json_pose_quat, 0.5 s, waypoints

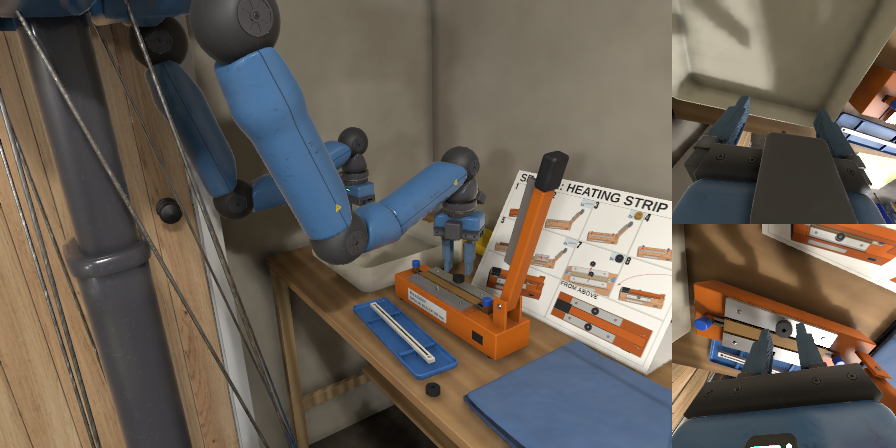R 526 -174 892, 0 0 -100, 44 -90 0, 34. L 478 134 913, 0 0 -100, 0 -100 0, 94. Base. Camera -167 -843 1347, 48 81 -34, 84 -53 -8
{"right": {"position": [0.526, -0.174, 0.892], "rotation": [0.001, -0.974, -0.227, 0.000], "gripper": 0.034}, "left": {"position": [0.478, 0.134, 0.913], "rotation": [0.000, -1.000, 0.000, 0.000], "gripper": 0.094}, "base": [0.000, 0.000, 0.000]}

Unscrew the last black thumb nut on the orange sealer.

{"right": {"position": [0.526, -0.174, 0.870]}}
